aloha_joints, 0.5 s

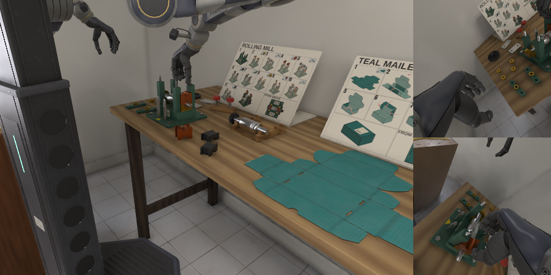R joints 37 97 -106 108 97 -36 -11, 404 -14 170, 2 0 -100, 23 97 1, 44, tips 15 17 124, 21 76 125, 4 76 125, -13 76 122, -27 78 109. L joints 90 53 -51 115 74 -100 -15, 372 376 243, 0 0 -100, -94 34 0, 44, tips 15 -17 124, 21 -76 126, 4 -77 126, -13 -77 122, -28 -79 109. Torso joints 584. Base. Camera -405 -717 411, 74 54 -41, 59 -81 0
[1.576, 0.920, -0.894, 2.003, 1.290, -1.740, -0.263, 0.46, 0.015, -0.017, 0.124, 0.021, -0.076, 0.126, 0.004, -0.077, 0.126, -0.013, -0.077, 0.122, -0.028, -0.079, 0.109, 0.648, 1.693, -1.847, 1.888, 1.698, -0.621, -0.185, 0.45, 0.015, 0.017, 0.124, 0.021, 0.076, 0.125, 0.004, 0.076, 0.125, -0.013, 0.076, 0.122, -0.027, 0.078, 0.109, 0.584, 0.000, 0.000, 0.000]

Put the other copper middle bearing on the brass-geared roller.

[1.576, 0.919, -0.895, 2.002, 1.290, -1.740, -0.263, 0.47, 0.015, -0.017, 0.124, 0.021, -0.076, 0.126, 0.004, -0.076, 0.126, -0.013, -0.077, 0.122, -0.028, -0.079, 0.109, 0.658, 1.716, -1.810, 1.896, 1.736, -0.650, -0.191, 0.45, 0.015, 0.017, 0.124, 0.021, 0.076, 0.125, 0.004, 0.076, 0.125, -0.013, 0.077, 0.122, -0.027, 0.078, 0.109, 0.585, 0.000, 0.000, 0.000]
